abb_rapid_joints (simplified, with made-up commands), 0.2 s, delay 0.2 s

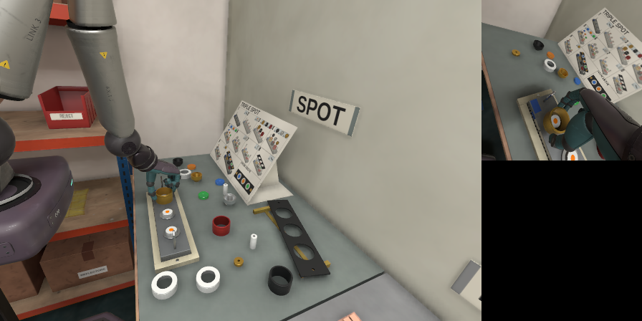R joints -1 33 20 140 -2 -27 -18, 365 155 61, 0 0 -100, 83 56 0, 53, tips 15 12 125, 24 80 126, 7 80 126, -10 40 66, -22 39 60. Torso joints 702. Base. Camera 320 -479 472, 40 81 -43, 91 -40 7
MoveAbsJ [-1.0,33.3,19.7,140.4,-2.3,-27.4,-17.6], v10, fine, tool0;
g_MoveTo 53.3;
Set_thumb [15.3,11.9,124.6];
Set_index [23.7,80.3,125.5];
Set_middle [6.7,80.0,125.9];
Set_ring [-9.7,40.3,65.8];
Set_little [-21.7,38.9,59.8];
Set_torso [702.0];
Set_base [0.0,0.0,0.0];

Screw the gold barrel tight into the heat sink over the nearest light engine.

MoveAbsJ [-14.9,32.7,14.2,141.3,23.7,-32.7,-15.9], v300, fine, tool0;
g_MoveTo 33.9;
Set_thumb [15.6,19.2,124.1];
Set_index [23.8,76.5,125.0];
Set_middle [6.3,75.9,124.7];
Set_ring [-9.7,40.3,65.6];
Set_little [-21.5,39.0,60.0];
Set_base [-0.1,-0.1,0.0];
